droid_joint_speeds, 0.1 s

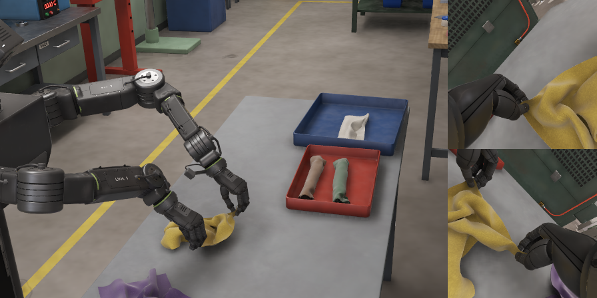R joints 98 16 -113 90 55 -61 88, 593 1 876, 4 0 -100, 100 4 4, 0, tips 14 37 102, 18 50 105, 3 49 105, -10 46 102, -23 48 92. L joints 97 38 -113 85 65 -43 53, 649 173 875, 4 -1 -100, -98 17 -4, 0, tips 13 -38 102, 17 -49 105, 3 -48 104, -11 -44 102, -23 -46 92. Torso joints 658. Base. Camera 1126 -1219 1757, -30 85 -43, 95 31 -5

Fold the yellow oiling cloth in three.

[0.19, 0.01, 0.04, 0.03, 0.21, -0.05, -0.10, 1.00, 0.000, 0.000, 0.000, 0.000, 0.000, 0.000, 0.000, 0.000, 0.000, 0.000, 0.000, 0.000, 0.000, 0.000, 0.000, 0.23, 0.05, -0.08, 0.13, 0.00, -0.07, 0.09, 1.00, 0.000, 0.000, 0.000, 0.000, 0.000, 0.000, 0.000, 0.000, 0.000, 0.000, 0.000, 0.000, 0.000, 0.000, 0.000, 0.000, 0.000, 0.000, 0.00]
